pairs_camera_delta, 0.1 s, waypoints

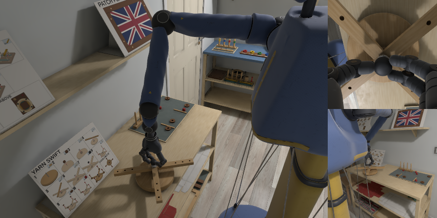R -54 293 1316, 5 82 58, -80 -32 51, 23, tips 0 -24 158, 15 21 160, -15 21 160. Base. Camera 1112, -4 -82 -58

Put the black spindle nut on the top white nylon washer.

position x=+1 y=+3 z=+5 rotation rx=+0.4 ry=+0.3 rz=+0.1 grip=-15 thumb thumb_x=+0 thumb_y=+10 thumb_z=-4 index index_x=+0 index_y=-10 index_z=-5 middle middle_x=+0 middle_y=-9 middle_z=-4 | base forward=+0 left=+1 turn_left=+0.0
